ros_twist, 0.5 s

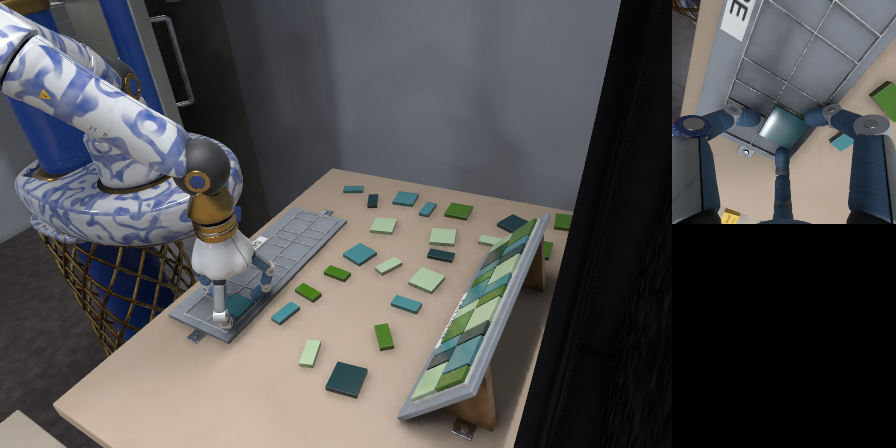R 383 -115 17, -8 1 -100, 100 1 -8, 52, tips 0 -37 137, 30 16 138, -29 14 137. Base. Camera 865 -470 523, -50 67 -55, 84 53 -12

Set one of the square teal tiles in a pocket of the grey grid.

twist: {linear: {x: -0.001, y: 0.001, z: 0.008}, angular: {x: 0.00, y: 0.00, z: 0.00}}
gripper: {position: 0.057}
thumb: {thumb_x: 0.000, thumb_y: 0.000, thumb_z: 0.000}
index: {index_x: -0.001, index_y: 0.000, index_z: -0.003}
middle: {middle_x: -0.007, middle_y: 0.005, middle_z: 0.004}
cmd_vel: {linear: {x: 0.000, y: 0.000}, angular: {z: 0.000}}
